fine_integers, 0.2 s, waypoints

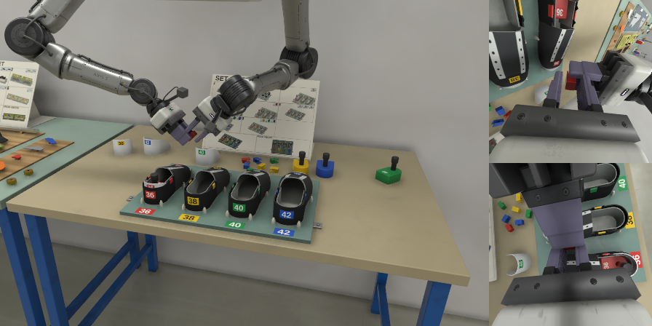R 160 -14 168, -1 71 -70, 100 0 -1, 17. L 162 14 186, 0 -71 -71, 0 -71 71, 27. Base. Camera 1135 397 538, -89 -22 -39, -24 97 2
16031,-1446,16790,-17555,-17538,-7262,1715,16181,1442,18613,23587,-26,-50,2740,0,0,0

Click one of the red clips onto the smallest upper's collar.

16019,-1454,16790,-17555,-17538,-7262,28,16170,1436,18611,23604,-1,-80,40,2,1,5
